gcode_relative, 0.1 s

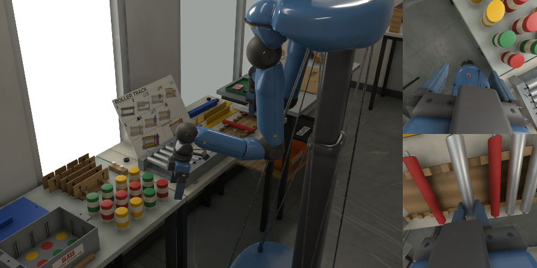R 371 -483 73, 0 0 -100, -12 -99 0, 24. L 302 401 148, 13 11 -99, 64 -77 0, 94. Base. Camera -411 1544 1081, 42 -78 -47, -88 -48 2

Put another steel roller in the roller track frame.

T1 G91 G1 X5.0 Y25.4 Z11.6 A0.0 B0.0 C0.0 S0.1
